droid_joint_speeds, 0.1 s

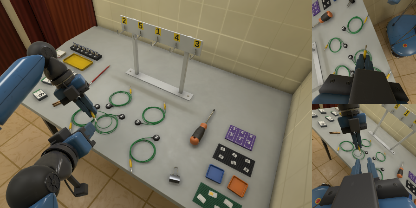R joints -55 -15 116 -22 -45 -9, 385 113 974, 69 52 -51, 72 -49 49, 22. L joints 18 2 100 34 -103 -127, 461 212 907, 14 -53 -84, -87 34 -36, 7. Torso joints 757. Camera 269 -224 1424, 52 42 -74, 65 -76 2

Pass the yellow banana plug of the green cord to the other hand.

[0.11, -0.11, 0.16, 0.28, -0.11, -0.08, 0.77, -0.45, -0.03, -0.07, -0.65, 0.07, 0.85, 1.00, 0.000]
